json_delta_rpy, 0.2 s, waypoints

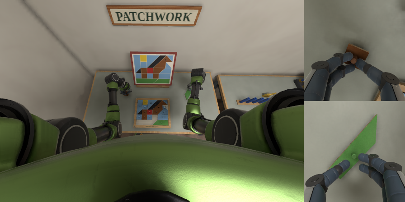R 520 -379 853, -3 12 -99, -22 97 12, 16, tips 0 -17 145, 12 16 146, -12 16 146. L 498 217 841, -1 12 -99, 9 -99 -12, 2, tips 0 11 145, 12 -11 147, -12 -5 145. Base. Head -2 69. Camera 90 -2 1674, 36 -1 -93, -4 -100 0

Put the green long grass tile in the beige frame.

{"right": {"position": {"x": -0.2, "y": 0.0, "z": 0.1}, "rotation": {"roll": 0.1, "pitch": 0.0, "yaw": 0.0}, "grip": 0.13, "thumb": {"thumb_x": 0.0, "thumb_y": -0.1, "thumb_z": 0.0}, "index": {"index_x": 0.0, "index_y": -0.2, "index_z": 0.0}, "middle": {"middle_x": 0.0, "middle_y": 0.3, "middle_z": 0.1}}, "left": {"position": {"x": -17.8, "y": -19.4, "z": 30.3}, "rotation": {"roll": 0.0, "pitch": 0.1, "yaw": 0.5}, "grip": 0.00, "thumb": {"thumb_x": 0.0, "thumb_y": -4.0, "thumb_z": -1.4}, "index": {"index_x": 0.0, "index_y": 6.6, "index_z": -2.7}, "middle": {"middle_x": 0.0, "middle_y": 0.1, "middle_z": -0.1}}, "base": {"forward": 0.1, "left": 0.0, "turn_left": 0.0}}
